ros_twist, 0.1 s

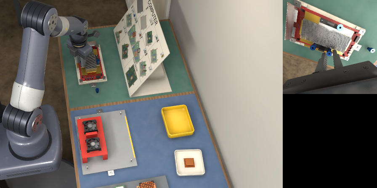R 302 370 878, 0 0 -100, 61 -79 0, 20. Base. Camera 236 -845 2269, 17 57 -80, 98 -21 6

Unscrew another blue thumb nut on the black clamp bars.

twist: {linear: {x: 0.002, y: -0.008, z: -0.004}, angular: {x: -0.01, y: 0.00, z: 1.74}}
gripper: {position: 0.011}
cmd_vel: {linear: {x: 0.000, y: 0.000}, angular: {z: 0.00}}
